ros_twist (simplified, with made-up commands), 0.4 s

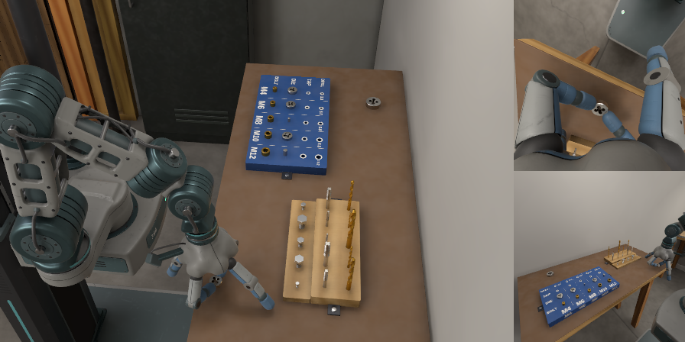R 341 -158 3, 11 -4 -99, 34 94 0, 20, tips 0 -19 127, 106 0 152, 0 20 127, -112 0 148. Base. Camera 510 -789 980, -9 70 -71, 99 12 -2

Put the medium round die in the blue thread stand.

twist: {linear: {x: -0.017, y: 0.193, z: 0.069}, angular: {x: 0.01, y: 0.01, z: 0.06}}
gripper: {position: 0.006}
thumb: {thumb_x: 0.000, thumb_y: 0.002, thumb_z: -0.001}
index: {index_x: 0.000, index_y: 0.000, index_z: 0.000}
middle: {middle_x: 0.000, middle_y: 0.000, middle_z: 0.000}
ring: {ring_x: 0.018, ring_y: 0.000, ring_z: 0.010}
cmd_vel: {linear: {x: 0.000, y: 0.000}, angular: {z: 0.000}}
